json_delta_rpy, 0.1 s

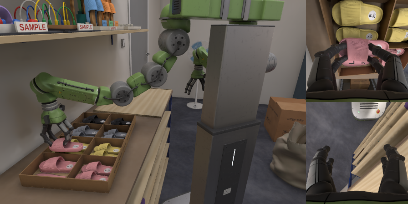R 362 -159 160, -1 0 -100, 0 100 0, 126, tips 18 -74 147, 18 74 147, -18 74 147, -18 -74 147. L 124 714 108, -6 -9 -99, -48 -87 10, 49, tips 18 33 146, 18 -32 146, -18 -32 147, -18 32 146. Base. Camera -717 647 575, 85 -38 -36, -40 -92 1

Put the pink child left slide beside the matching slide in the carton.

{"right": {"position": {"x": -1.9, "y": 1.5, "z": 0.9}, "rotation": {"roll": -0.1, "pitch": -0.2, "yaw": 0.0}}, "left": {"position": {"x": -1.8, "y": 1.4, "z": -0.8}, "rotation": {"roll": -0.1, "pitch": -0.2, "yaw": 0.0}, "grip": 0.27}, "base": {"forward": -20.9, "left": 14.3, "turn_left": 0.0}}
